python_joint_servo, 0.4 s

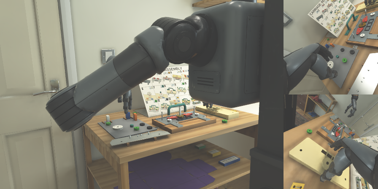R joints 38 79 -47 83 124 -75 -88, 512 -400 60, -1 0 -100, 0 100 0, 96, tips 17 -12 122, 29 105 123, 6 106 125, -18 106 121. L joints 15 58 -27 133 45 -69 26, 501 165 124, 1 0 -100, -86 51 -1, 45, tips 16 -16 124, 26 -77 125, 6 -78 125, -13 -40 66. Torso joints 678. Base. Camera -366 546 356, 87 -46 -18, -47 -88 -4
right.servo_j([0.667, 1.385, -0.823, 1.449, 2.164, -1.304, -1.534])
right.gripper.move(0.096)
right.move_thumb(0.017, -0.012, 0.122)
right.move_index(0.029, 0.105, 0.123)
right.move_middle(0.006, 0.106, 0.125)
right.move_ring(-0.018, 0.106, 0.121)
left.servo_j([0.263, 1.018, -0.473, 2.320, 0.786, -1.204, 0.453])
left.gripper.move(0.045)
left.move_thumb(0.016, -0.016, 0.124)
left.move_index(0.026, -0.077, 0.125)
left.move_middle(0.006, -0.078, 0.125)
left.move_ring(-0.013, -0.040, 0.066)
torso.move(0.678)
base.move(0.000, 0.000, 0.000)

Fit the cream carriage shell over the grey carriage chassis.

right.servo_j([0.659, 1.376, -0.826, 1.443, 2.157, -1.296, -1.543])
right.move_ring(-0.018, 0.107, 0.121)
left.servo_j([0.263, 1.017, -0.473, 2.320, 0.786, -1.205, 0.453])
left.move_thumb(0.017, -0.016, 0.124)
left.move_index(0.026, -0.077, 0.124)
left.move_middle(0.006, -0.077, 0.125)
